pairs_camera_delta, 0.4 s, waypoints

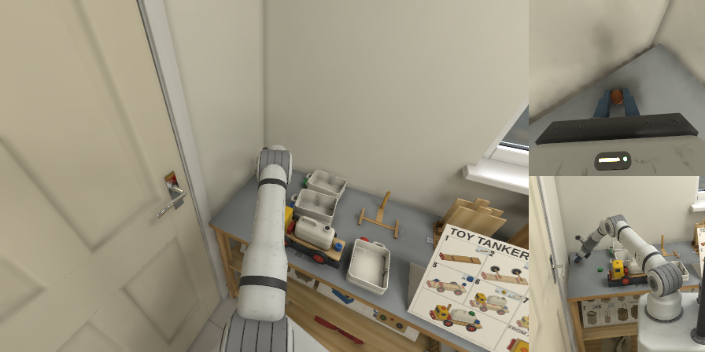R -14 -5 1203, -33 25 91, 85 -33 40, 22. Base. Head -51 39. Camera 1534, 0 -78 -63

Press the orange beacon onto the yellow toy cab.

position x=+2 y=-15 z=-20 rotation rx=+0.0 ry=-0.4 rz=-0.3 grip=-11 | base forward=+0 left=+0 turn_left=+0.0
